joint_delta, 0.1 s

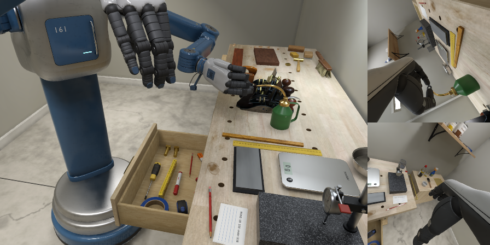R joints 95 17 -64 83 57 -99 56, 838 6 681, 0 0 -100, 100 0 0, 136, tips 21 -15 175, 30 148 177, 6 149 178, -18 150 173, -40 147 146. L joints 17 67 -33 132 -18 -74 -1, 687 507 447, 49 85 -16, -87 50 0, 3, tips 24 -48 155, 25 -83 157, 9 -63 96, -14 -59 85, -30 -57 77. Torso joints 416. Camera 1337 -226 873, -71 46 -53, 55 84 0

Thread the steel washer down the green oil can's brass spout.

L497506503493503513506497t501496498i500503499m500500500r500500500l500499499
